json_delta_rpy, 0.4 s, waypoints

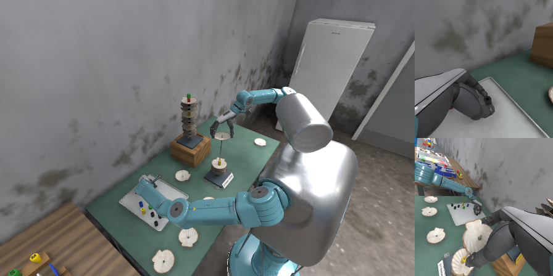R 464 -39 327, -21 22 -95, 73 69 0, 84, tips 15 -1 125, 23 99 126, 7 98 126. L 691 290 27, 3 -50 -87, -100 -6 0, 13, tips 15 -27 124, 15 -66 126, 6 -43 74. Base. Camera 5 625 930, 51 -60 -61, -74 -67 4

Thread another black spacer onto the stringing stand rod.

{"right": {"position": {"x": 0.3, "y": -0.1, "z": -76.4}, "grip": 0.72, "thumb": {"thumb_x": 0.2, "thumb_y": 12.7, "thumb_z": 1.2}, "index": {"index_x": -0.8, "index_y": -8.2, "index_z": 1.6}, "middle": {"middle_x": 0.3, "middle_y": -4.9, "middle_z": 0.1}}, "left": {"position": {"x": 0.5, "y": -1.2, "z": -1.7}, "rotation": {"roll": 0.1, "pitch": 0.0, "yaw": 0.0}, "grip": 0.03, "thumb": {"thumb_x": 0.0, "thumb_y": -5.5, "thumb_z": 0.0}, "index": {"index_x": 1.1, "index_y": 9.5, "index_z": -0.2}, "middle": {"middle_x": -0.1, "middle_y": 0.0, "middle_z": -0.6}}}
